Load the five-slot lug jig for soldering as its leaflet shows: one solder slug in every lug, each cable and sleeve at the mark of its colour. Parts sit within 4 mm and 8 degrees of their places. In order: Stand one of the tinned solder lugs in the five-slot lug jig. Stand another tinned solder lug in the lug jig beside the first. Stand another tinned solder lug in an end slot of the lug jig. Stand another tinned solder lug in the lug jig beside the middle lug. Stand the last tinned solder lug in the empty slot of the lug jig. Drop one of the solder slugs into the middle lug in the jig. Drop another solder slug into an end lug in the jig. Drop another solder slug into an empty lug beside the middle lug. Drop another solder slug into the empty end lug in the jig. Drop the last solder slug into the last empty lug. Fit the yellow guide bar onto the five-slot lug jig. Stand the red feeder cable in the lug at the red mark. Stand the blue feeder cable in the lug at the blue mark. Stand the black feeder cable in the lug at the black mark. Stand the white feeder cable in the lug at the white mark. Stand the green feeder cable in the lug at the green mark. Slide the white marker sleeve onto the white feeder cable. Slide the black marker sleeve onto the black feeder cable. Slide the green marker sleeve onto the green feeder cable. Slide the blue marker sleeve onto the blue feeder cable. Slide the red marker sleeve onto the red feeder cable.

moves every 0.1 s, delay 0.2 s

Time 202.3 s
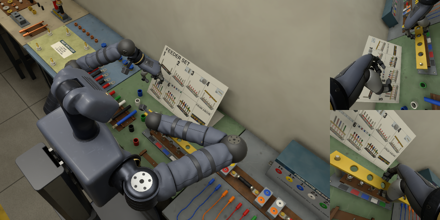C553 R507767419500600498575501566028t515524624i524566625m507567625r490543556l478542551e557705363 L486740472502599512402500520063t519496625i518405626m504432618r490460566l478461559e394731483

Lt497507498i504495499m502482500
Lt498503499
R500501500t503528491i499488497m498487495 Lt499495500i501504500m500504499
Rt501510498i500496499m499495499 Lt500489501i500512501m500512500
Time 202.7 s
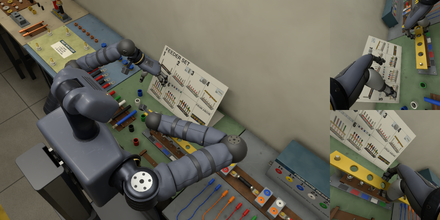C553 R507767419500600498575501566028t515524624i524566625m507567625r490543556l478542551e557705363 L486740472502599512402500520096t515511623i524396625m506394625r490460566l478461559e394731483

Rt500499500i500501500m500501500 Lt500486501i500510500m500512500
Rt500498500i500502500m501502500 Lt500487500m500512500
Rt500497500i500503500m501503500 Lt500488500i500507499m500512500
Rt500497500i500504500m500504500 Lt500487500i500510500m500512500
